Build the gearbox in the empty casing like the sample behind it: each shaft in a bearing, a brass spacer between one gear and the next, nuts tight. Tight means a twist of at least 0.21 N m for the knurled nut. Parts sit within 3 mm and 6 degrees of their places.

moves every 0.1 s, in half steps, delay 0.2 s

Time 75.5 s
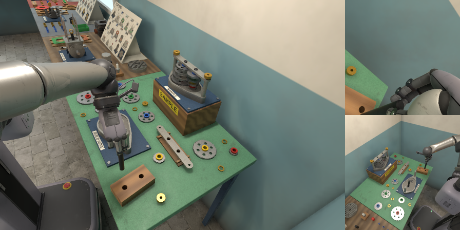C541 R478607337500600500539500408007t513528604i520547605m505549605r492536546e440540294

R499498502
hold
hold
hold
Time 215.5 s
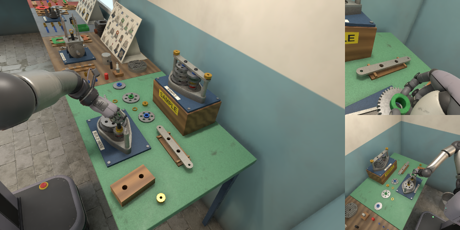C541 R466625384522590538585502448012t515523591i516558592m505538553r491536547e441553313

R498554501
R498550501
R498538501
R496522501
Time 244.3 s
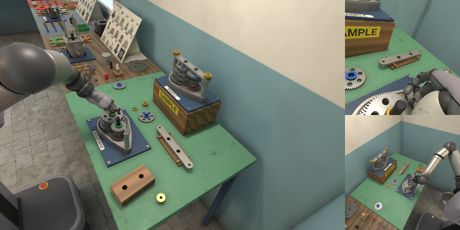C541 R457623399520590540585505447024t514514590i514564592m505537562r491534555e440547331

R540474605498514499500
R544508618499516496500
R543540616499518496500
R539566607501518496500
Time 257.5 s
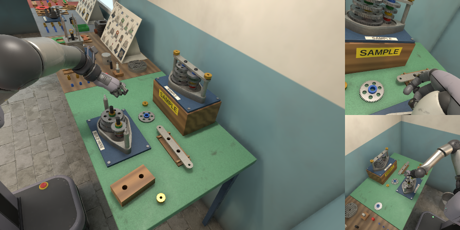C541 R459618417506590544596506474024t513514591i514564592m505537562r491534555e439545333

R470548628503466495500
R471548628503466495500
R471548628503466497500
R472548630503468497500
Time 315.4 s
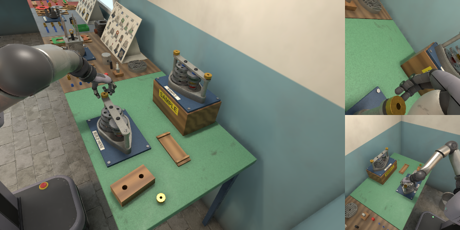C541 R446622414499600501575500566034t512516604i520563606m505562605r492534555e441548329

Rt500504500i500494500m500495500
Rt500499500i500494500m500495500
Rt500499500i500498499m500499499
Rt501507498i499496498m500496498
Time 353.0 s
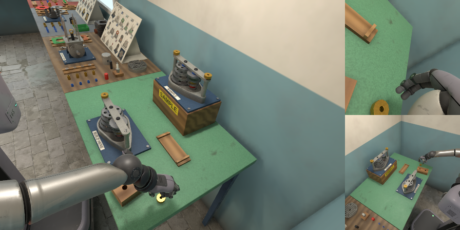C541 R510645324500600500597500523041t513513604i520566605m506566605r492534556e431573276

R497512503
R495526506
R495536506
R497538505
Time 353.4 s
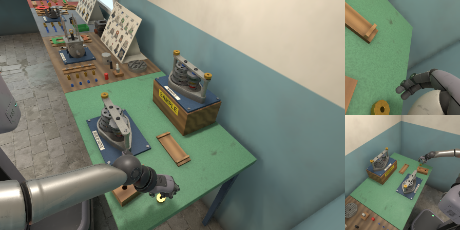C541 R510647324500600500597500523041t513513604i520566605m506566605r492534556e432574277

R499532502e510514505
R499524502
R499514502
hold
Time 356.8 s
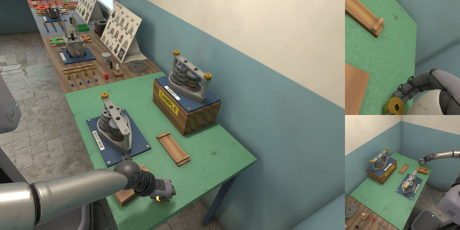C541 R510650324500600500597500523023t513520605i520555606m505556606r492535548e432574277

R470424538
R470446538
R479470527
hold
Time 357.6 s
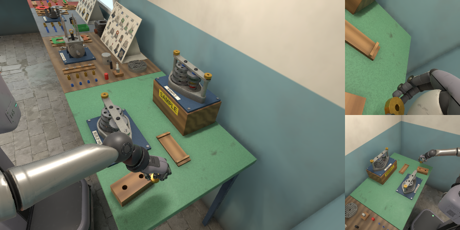C541 R504634331500600500597500523023t513520605i520555605m505556606r492536547e429571275

R470474540500490500500
R451456567500480500500
R437446584500472500500
R428438595501464502500e498474509
R425436600501460502500e502472514
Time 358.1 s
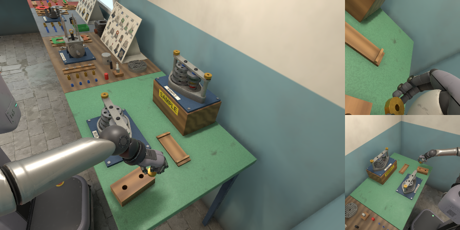C541 R499629338500600500596500529023t513520605i520555605m505556606r492536547e428568276

R424436600501458502500
R424438600500458500500
R428452595500464500500
R436470586500470500500
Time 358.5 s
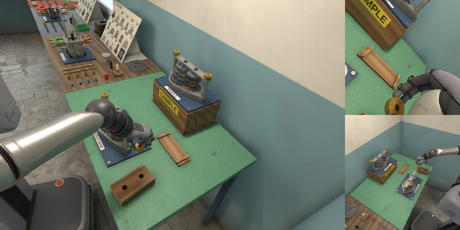C541 R487619354500600500586500550023t512520604i520555605m505556606r492536547e429562279

R452496564501478502500
R470516540501486502500
R485520519
Rt502512497i499495499r499501500
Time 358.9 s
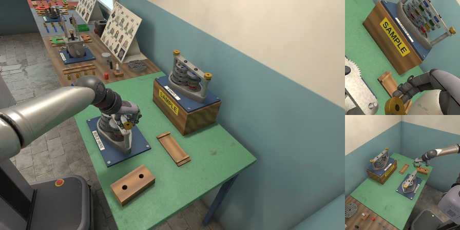C541 R477615368500600500577500564023t512520604i520555605m505556606r492536547e431557284

hold
hold
hold
R500504500501498498500
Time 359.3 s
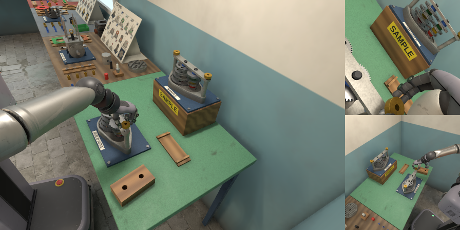C541 R476617369499600500575501566023t514520604i520555605m505556606r491536547e432558285

R500510500
R500516500
R499518502
R499518502
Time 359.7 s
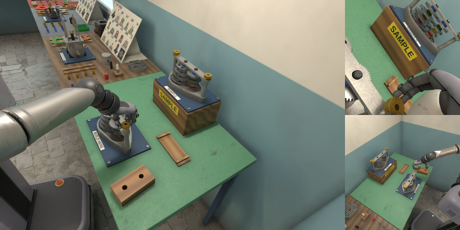C541 R476618369500600501575499566023t514520604i520555605m505556606r491537547e432558285

R499516502
R499514502
hold
hold
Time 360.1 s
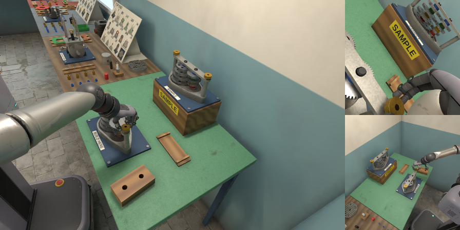C541 R476621369500600501575500566023t514520604i520555605m505556605r491537547e433559285

R501502502
Rt500512497m500495498
hold
R501502502498516501500t500518495i499493498m500492497
R501502502498542501500t500521494i499492497m500491497
R501502502498574501500t501522494i498491497e515466543
R501502502500604500500
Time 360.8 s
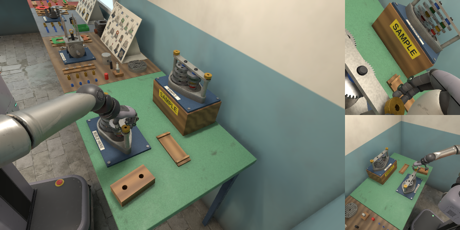C541 R476622369500600500578500563022t513520604i520554605m506556605r491537547e433558286

R502502499499626498500
R502502499499638498500
R501502498499640498500
R501502498499640498500
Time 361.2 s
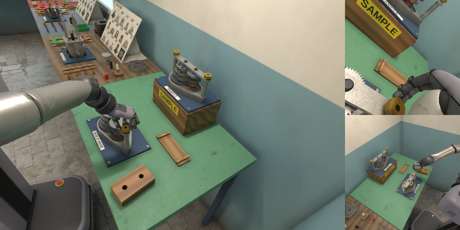C541 R476622369499600500600501509022t512520604i519554605m506556605r491537547e437549300

R499502496498640499500
R499502496498642499500
R497502497498642501500
R495502497498640501500
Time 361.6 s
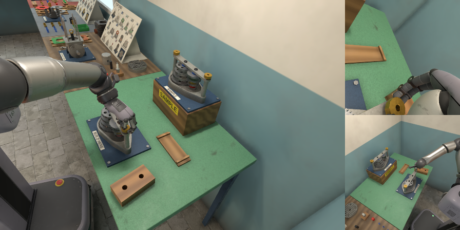C541 R476622369500600500575500434022t512520604i519554605m506556605r491537547e441546320

R496502499498640501500
R496502499498640501500
R494502500498640501500
R494502500500640500500
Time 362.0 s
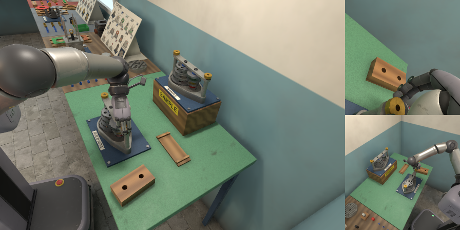C541 R476622368500600500504500400022t512520604i519554605m506556605r491537547e445550331

R494502502500640500500t504521494m499490496
R494502502500640500500
R495502504501640502500
R495502504501640502500e510522436
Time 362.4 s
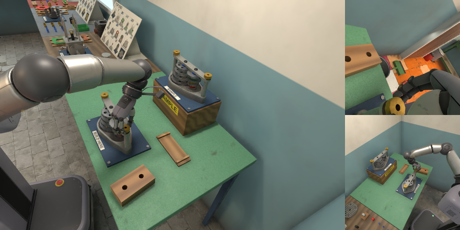C541 R476622368500600500430501428022t513520604i519554605m506556605r491537547e448555331

R495502506501640502500e512536407
R495502506501642502500e505548377
R497502505501642502500t500521494e497560363
R497502505501642502500e480550364
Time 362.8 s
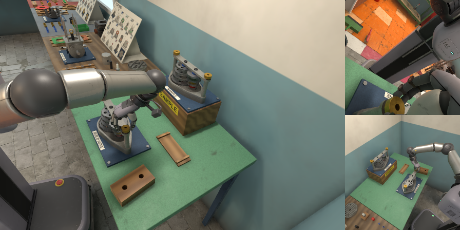C541 R475622368501600500400501501022t515520605i519554605m505555605r491537547e449560318

R499502504501642502500
R499502504502642501500
R499502504502640501500
R501502504502640501500
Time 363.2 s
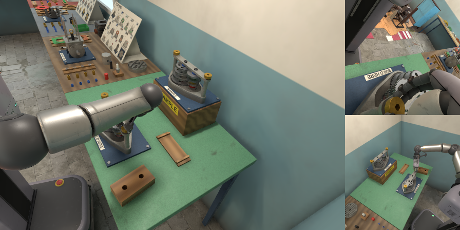C541 R475622368501600499432501573022t514520605i519554605m505555605r491537547e444565297

R502502506502630501500
R501502504504614499500
R501500504504582499500e456432505
R501500502502548499500
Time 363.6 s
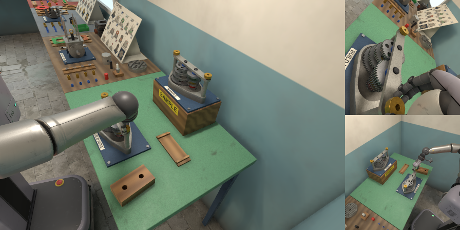C541 R475622369500600499504501600022t513520605i519554605m505556605r491537547e435558288

hold
hold
R501502502
hold
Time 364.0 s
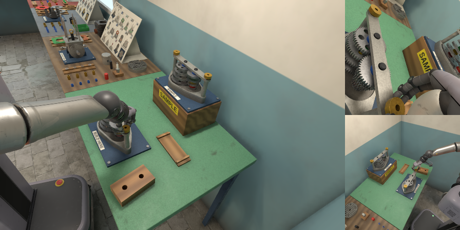C541 R475622369500600500532500595022t513520605i519554605m505556605r491537547e431551289

Rt500516496i500494499m500493498
R500502500t500506499i500498500m500498500
R501504498t500499500i500501500m500501500
Rt500498500i499502500m500502500
Rt500497500i499503500m500503500
R500502500t500496500i500504500m500504500
R498500501500496500500t500496500i500506500m500505500r500499504
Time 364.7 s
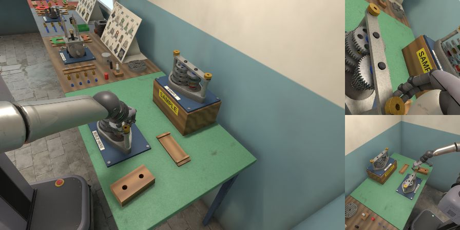C541 R476622369500600500532500595026t513518605i519557605m506558606r491537547e431552289

R499498502500472500500t500498500i501506500r501498505
R499498502500444500500i500503500r501498505
R500500500500410500500r501499505
R500500500500384500500r500499504
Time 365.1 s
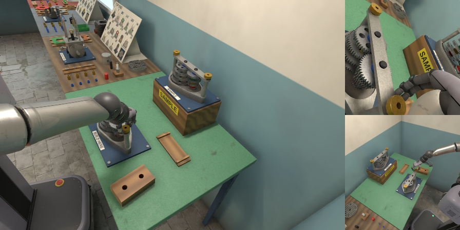C541 R475622369500600500524500597035t513515605i520563606m506563606r491535551e433556288

R500498500501368502500
R499498502502362501500
R499498502502360501500
R497498503502360501500
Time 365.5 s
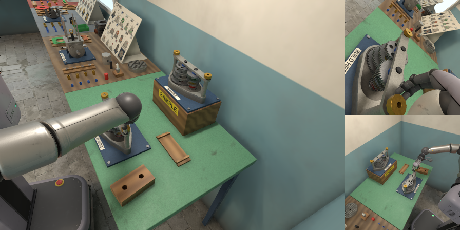C541 R476623368500600499460501592036t513515605i519563606m506563606r492534555e443565294

R499498502500360500500
R499498502500360500500
R499498502499362498500
R498498501498362499500
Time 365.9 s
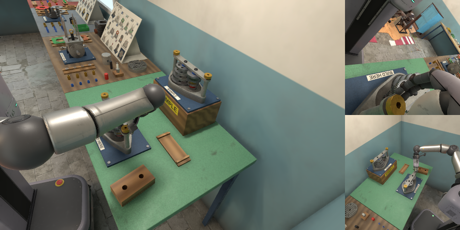C541 R476622368500600501406499534036t513515605i519563606m506563606r492534555e451568312

R498498501498362499500e504484576
R499498502498360499500e488454572
R499498502498360499500e472426567
R499498502498360499500e457408559
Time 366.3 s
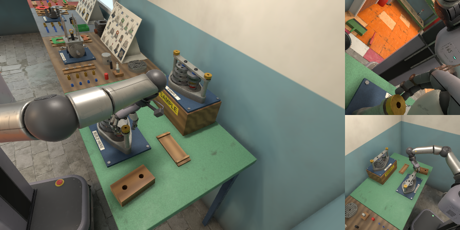C541 R476623368499600501410500456036t513515605i519563606m506563606r492534555e452566325

R498496499498362499500
R498496499498362501500e465438502
R498498499500362500500
R498498501500360500500
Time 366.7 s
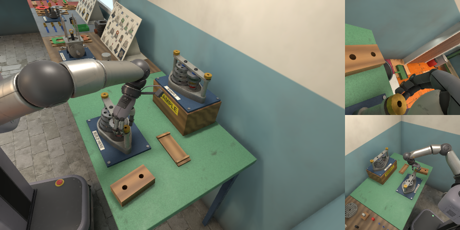C541 R476623369500600500471500404036t513515605i519563606m506563606r492534555e446553332

R498498501500362500500
R498498501500362500500
R498498501500362500500
R497498503500362500500
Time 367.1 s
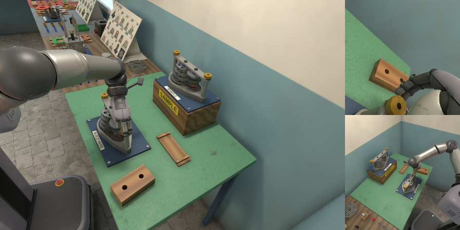C541 R476623368500600500550500413036t513515605i519563606m506563606r492534555e442547322

R497498503500362500500
R497498503500362500500
R496498501500362500500
R496498501499364498500
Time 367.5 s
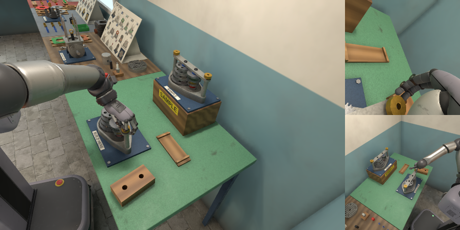C541 R476623369499600500597500476036t513515605i519563606m506563606r492534555e438549304

R498498501501380498500
R500498500501402498500
R502498501501438498500
R501498502501468498500
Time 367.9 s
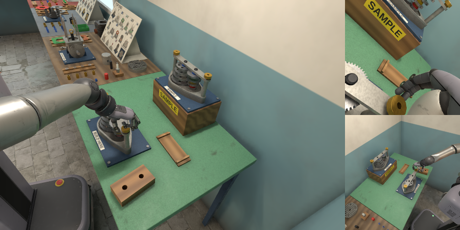C541 R475623369500600500587500549036t513515605i519563606m506563606r492534555e433557287

hold
hold
hold
hold
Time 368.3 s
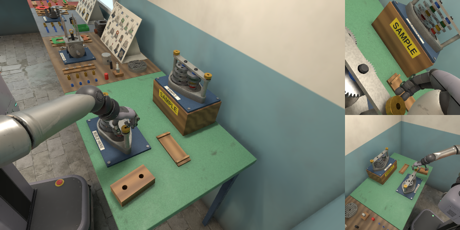C541 R476622369501600501575499566036t513515605i519563606m506563606r492534555e433559285

hold
Rt500505500i501495500m500495500
Rt500506500m500494500
Ri500494500
Rt500505500i500494500m500494500
Rt500499500i500494500m500496500
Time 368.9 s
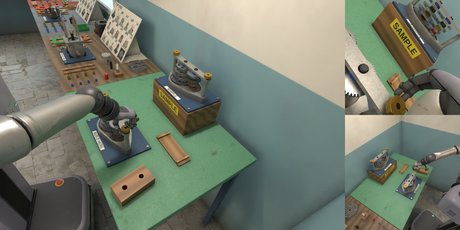C541 R476622369501600501575499566027t513519605i520558606m506559606r492534555e433559285

Rt500501499i500499499m500498499
Rt500509498i499496499m499496498r500500499
Rt501518496i499494498m499493497r500500498
Rt502522493i499491497m499490496
Rt502521494i499490497r500500497
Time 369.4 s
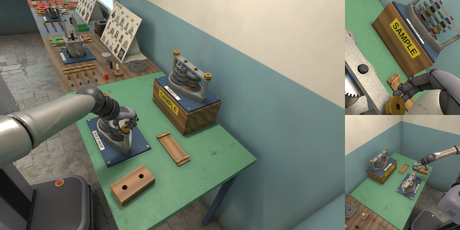C541 R476622369501600501575499566024t513520604i520556605m505557606r492534555e433559285

Rm500489496
Ri498490497r500500498
Rr500500498
hold
R500498500498504501500r500500498
R500498500498526501500
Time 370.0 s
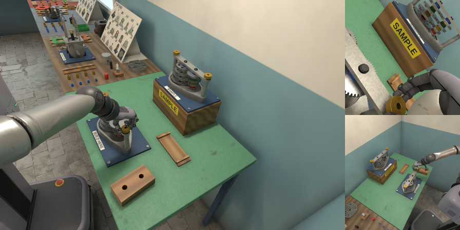C541 R476622369501600501575499566022t513521604i520555605m505557605r492534551e433559285

R500498500499556502500r500501498e511478528
R498500501500590500500
R499500502500616500500
R499500502499632498500
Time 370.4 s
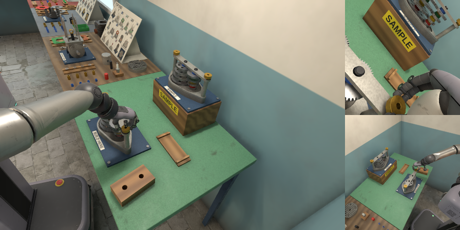C541 R476622369500600500590501544022t513521604i520555605m505557605r492534549e434556289

R500498500499638498500t501520494r500501499
R500498500499640498500
R498498501499640498500
R498500501499640498500
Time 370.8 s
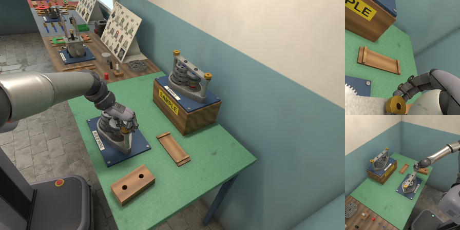C541 R476622369500600500595500468022t513521605i520555605m505556605r492535548e439547308

R498500501499638498500
R498498501500638500500
R498498501500638500500
R498498501500638500500
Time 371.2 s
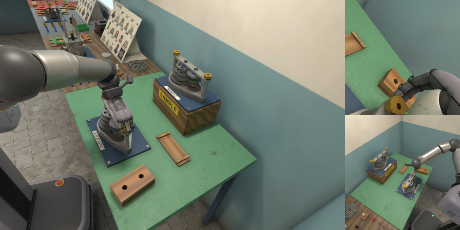C541 R476623368500600500542500409022t513521604i520555605m505557605r492536547e443547326

R496500501498638501500
R496500501498638501500
R497500503500638500500
R497498503500638500500
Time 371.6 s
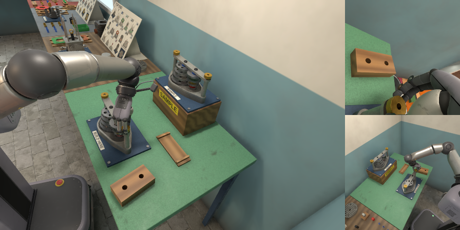C541 R476623368500600500463500407022t512521604i520555605m505557605r492536547e446553333

R497498503500638500500
R497500503500638500500
R499500502500638500500e509526418
R499500502500638500500e508542389
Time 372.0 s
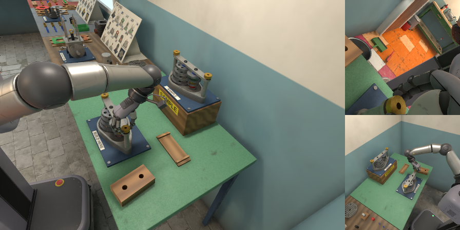C541 R476623368500600500407500463022t513521604i520555605m505557605r492536547e449557329

R499500502500638500500e502556366
R499500502500638500500e484548363
R499498502500640500500e469536367
R499498502502640499500
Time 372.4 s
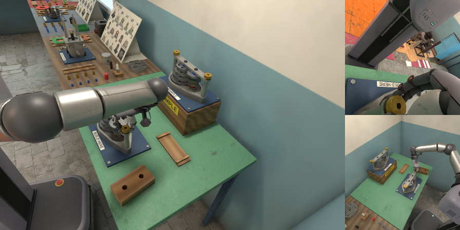C541 R476623368500600500409500541022t513521604i520555605m505557605r492536547e449564309

R499500502502640499500
R501500502502640499500
R499500502502636499500
R499498502502620499500e440440466
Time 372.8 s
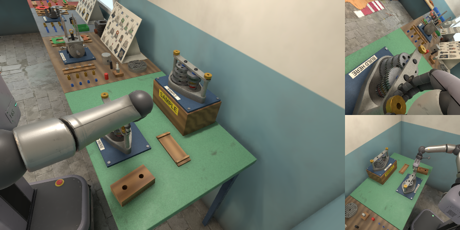C541 R475623368500600499468500595022t513521604i520555605m505557605r492536547e441565291

R499498502502598499500
R501498502502562499500
hold
hold
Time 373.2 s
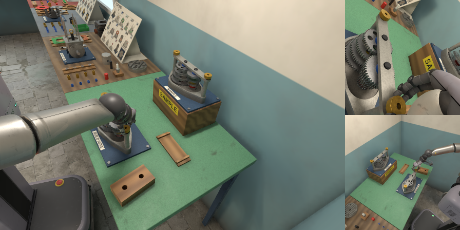C541 R475623369500600500528500596022t513521604i520555605m505557605r492536547e432555288

R500498500499502498500
hold
hold
hold
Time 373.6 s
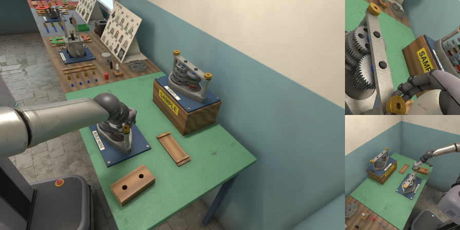C541 R475623369500600501532499595022t513521604i520555605m505557605r492536547e431553288

Rt501511498i499495499m500494498
Rt500499500i500499500m500499500
Rt500498500i500501500m500501500
Rt500497500i500503500m500503500
Rt500497500i500504500m500504500
Rt500495500i500506500m500505500r500499502
R499500502t500497500r500499504
Rr500498505
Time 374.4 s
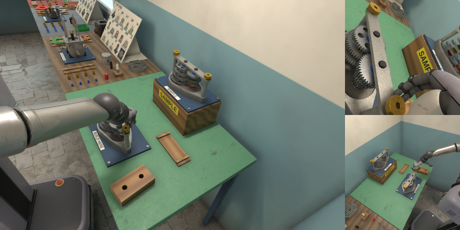C541 R476623368501600501532499595030t513517605i520559606m506561606r492536547e431553288

Rr500499505
Rm500500499r500499504
Rr500500503
hold
